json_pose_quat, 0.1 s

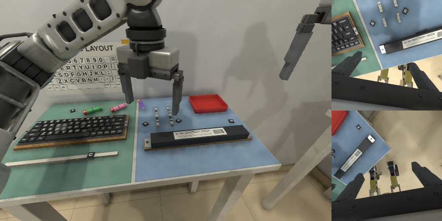R 427 -128 227, 0 0 -100, 0 -100 0, 110. L 365 174 140, 0 0 -100, 0 -100 0, 110. Base. Head 23 35. Camera 122 34 314, 75 32 -57, 39 -92 0
{"right": {"position": [0.427, -0.128, 0.227], "rotation": [0.000, -1.000, 0.000, 0.001], "gripper": 0.110}, "left": {"position": [0.365, 0.174, 0.140], "rotation": [0.000, 1.000, 0.000, -0.001], "gripper": 0.110}, "base": [0.000, 0.000, 0.000], "head": [0.400, 0.612]}

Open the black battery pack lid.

{"right": {"position": [0.426, -0.128, 0.228], "rotation": [0.000, -1.000, 0.000, 0.000]}, "left": {"position": [0.364, 0.174, 0.140], "rotation": [0.000, 1.000, 0.000, 0.000]}, "base": [0.030, 0.000, 0.000]}
